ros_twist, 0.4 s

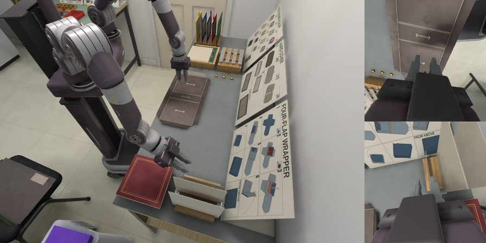R 481 -499 956, 68 -19 -71, -27 -96 0, 25. L 457 41 928, 8 -2 -100, -96 27 -8, 28. Base. Camera 495 -797 1604, -4 61 -79, 100 2 -3

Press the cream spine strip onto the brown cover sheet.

right_twist: {linear: {x: 0.040, y: -0.023, z: -0.039}, angular: {x: 0.04, y: 0.15, z: 0.00}}
right_gripper: {position: 0.025}
left_twist: {linear: {x: 0.000, y: 0.000, z: 0.000}, angular: {x: 0.00, y: 0.00, z: 0.00}}
left_gripper: {position: 0.028}
cmd_vel: {linear: {x: 0.000, y: 0.000}, angular: {z: 0.000}}
